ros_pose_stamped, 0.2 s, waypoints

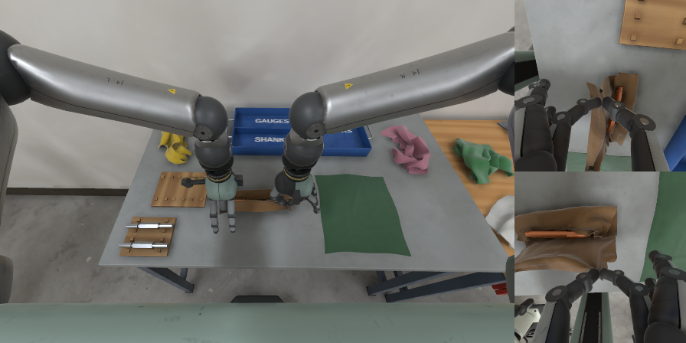R 416 -87 115, 0 1 -100, 0 -100 -1, 0, tips 0 -10 144, 23 77 145, 0 7 145, -23 77 145. L 423 88 99, -1 0 -100, 100 -1 -1, 0, tips 0 12 144, 23 -79 145, 0 -5 143, -23 -77 145. Base. Head 0 54. Camera 128 0 669, 58 0 -81, 0 -100 0
right_pose: {position: {x: 0.4159, y: -0.0874, z: 0.1153}, orientation: {x: -1.000, y: 0.000, z: 0.000, w: 0.005}}
right_gripper: {position: 0.0000}
right_thumb: {thumb_x: 0.0000, thumb_y: -0.0102, thumb_z: 0.1438}
right_index: {index_x: 0.0230, index_y: 0.0773, index_z: 0.1450}
right_middle: {middle_x: 0.0000, middle_y: 0.0065, middle_z: 0.1445}
right_ring: {ring_x: -0.0230, ring_y: 0.0775, ring_z: 0.1448}
left_pose: {position: {x: 0.4232, y: 0.0883, z: 0.0993}, orientation: {x: -0.709, y: -0.705, z: 0.002, w: 0.002}}
left_gripper: {position: 0.0000}
left_thumb: {thumb_x: 0.0000, thumb_y: 0.0115, thumb_z: 0.1442}
left_index: {index_x: 0.0230, index_y: -0.0795, index_z: 0.1448}
left_middle: {middle_x: 0.0000, middle_y: -0.0050, middle_z: 0.1433}
left_ring: {ring_x: -0.0230, ring_y: -0.0773, ring_z: 0.1452}
base: {forward: 0.0000, left: 0.0000, turn_left: 0.000}
head: {pan: -0.001, tilt: 0.949}

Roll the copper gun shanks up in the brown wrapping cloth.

right_pose: {position: {x: 0.3990, y: -0.0874, z: 0.1018}, orientation: {x: -1.000, y: 0.000, z: 0.000, w: 0.005}}
right_thumb: {thumb_x: 0.0000, thumb_y: 0.0022, thumb_z: 0.1381}
right_index: {index_x: 0.0230, index_y: 0.0780, index_z: 0.1451}
right_middle: {middle_x: 0.0000, middle_y: -0.0103, middle_z: 0.1362}
right_ring: {ring_x: -0.0230, ring_y: 0.0782, ring_z: 0.1449}
left_pose: {position: {x: 0.4076, y: 0.0886, z: 0.0874}, orientation: {x: -0.709, y: -0.705, z: 0.002, w: 0.002}}
left_gripper: {position: 0.0002}
left_thumb: {thumb_x: 0.0000, thumb_y: -0.0013, thumb_z: 0.1379}
left_index: {index_x: 0.0230, index_y: -0.0791, index_z: 0.1450}
left_middle: {middle_x: 0.0000, middle_y: 0.0098, middle_z: 0.1362}
left_ring: {ring_x: -0.0230, ring_y: -0.0774, ring_z: 0.1451}
base: {forward: 0.0001, left: 0.0000, turn_left: 0.000}
head: {pan: -0.003, tilt: 0.949}
